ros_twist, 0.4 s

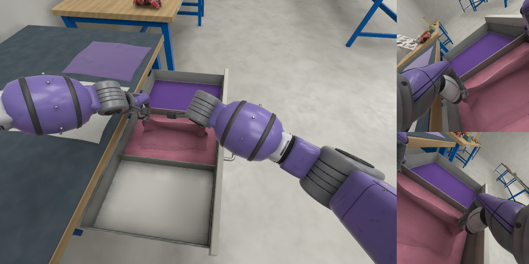R 558 35 772, 0 0 -100, 100 -4 0, 0, tips 12 47 121, 21 42 123, 4 57 127, -12 47 122. L 569 238 773, 0 0 -100, -100 4 0, 0, tips 18 -41 123, 17 -54 124, 4 -47 126, -12 -47 122. Base. Head 6 54. Camera 167 7 1277, 58 6 -81, 10 -99 0

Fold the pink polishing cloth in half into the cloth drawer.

right_twist: {linear: {x: 0.051, y: 0.000, z: -0.062}, angular: {x: 0.00, y: 0.00, z: 0.00}}
right_gripper: {position: 0.000}
right_thumb: {thumb_x: 0.000, thumb_y: 0.000, thumb_z: 0.000}
right_index: {index_x: 0.000, index_y: 0.000, index_z: 0.000}
right_middle: {middle_x: 0.000, middle_y: 0.000, middle_z: 0.000}
right_ring: {ring_x: 0.000, ring_y: 0.000, ring_z: 0.000}
left_twist: {linear: {x: 0.044, y: -0.001, z: -0.065}, angular: {x: 0.00, y: 0.00, z: 0.00}}
left_gripper: {position: 0.000}
left_thumb: {thumb_x: 0.000, thumb_y: 0.000, thumb_z: 0.000}
left_index: {index_x: 0.000, index_y: 0.000, index_z: 0.000}
left_middle: {middle_x: 0.000, middle_y: 0.000, middle_z: 0.000}
left_ring: {ring_x: 0.000, ring_y: 0.000, ring_z: 0.000}
cmd_vel: {linear: {x: 0.000, y: 0.000}, angular: {z: 0.000}}
head: {pan: 0.00, tilt: 0.00}
